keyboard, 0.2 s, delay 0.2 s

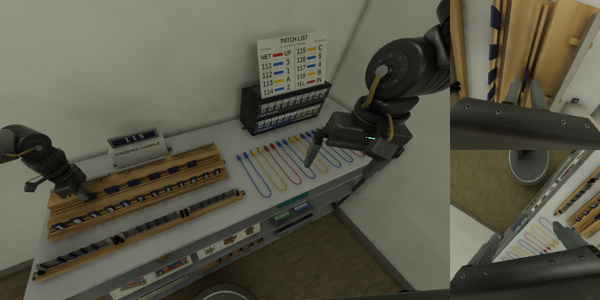R 244 304 236, 0 100 0, -97 0 24, 110. L -543 616 342, 0 100 0, -40 0 92, 22. Camera 709, 0 73 68, 100 0 0

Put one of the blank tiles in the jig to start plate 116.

L> x22
